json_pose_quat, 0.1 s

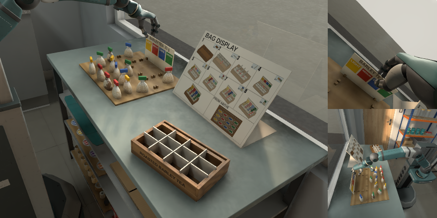R 76 -759 187, -1 -21 -98, 1 -98 21, 18, tips 16 30 124, 22 63 126, 4 63 125. Base. Camera -1011 -92 642, 67 -48 -57, -55 -83 5
{"arm": {"position": [0.076, -0.759, 0.187], "rotation": [0.104, 0.995, 0.004, -0.003], "gripper": 0.018, "thumb": [0.016, 0.030, 0.124], "index": [0.022, 0.063, 0.126], "middle": [0.004, 0.063, 0.125]}, "base": [0.000, 0.000, 0.000]}

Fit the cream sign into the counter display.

{"arm": {"position": [0.074, -0.766, 0.186], "rotation": [0.104, 0.995, 0.005, -0.003], "index": [0.022, 0.063, 0.125]}}
